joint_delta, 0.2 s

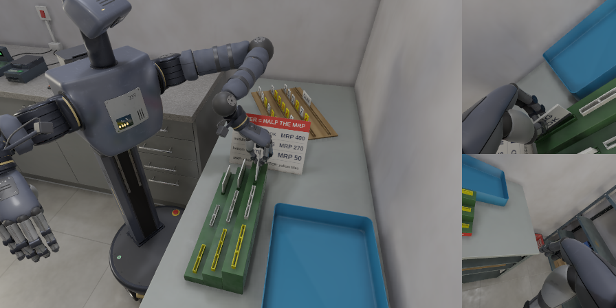R joints 115 94 -80 137 85 -93 52, 370 -360 1154, 0 0 -100, 98 -17 0, 96, tips 15 -12 123, 21 106 124, 4 106 125, -13 107 122, -28 104 102. L joints 105 49 -106 127 56 -91 107, 495 211 1027, 5 2 -100, -88 -47 -6, 0, tips 15 -39 124, 24 -54 125, 6 -53 125, -10 -42 56, -22 -42 51. Torso joints 712. Base. Camera 884 -344 1641, -51 55 -66, 74 67 -1

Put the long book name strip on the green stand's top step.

R500501500500500501499500t500500500 L502485497493508486490500t502485495i498507497m500508496r500500500l501501501 B500500500
